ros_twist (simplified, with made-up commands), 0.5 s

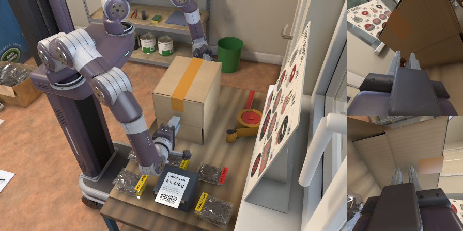R 438 -130 143, -3 99 -12, 0 12 99, 22. L 448 220 153, 42 -91 -3, -52 -21 -83, 26. Base. Camera 743 -816 896, -30 66 -69, 93 36 -6

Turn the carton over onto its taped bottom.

right_twist: {linear: {x: 0.000, y: 0.000, z: 0.000}, angular: {x: 0.00, y: 0.00, z: 0.00}}
right_gripper: {position: 0.022}
left_twist: {linear: {x: -0.025, y: -0.049, z: -0.019}, angular: {x: 0.38, y: -1.00, z: -0.79}}
left_gripper: {position: 0.023}
cmd_vel: {linear: {x: 0.000, y: 0.000}, angular: {z: 0.000}}
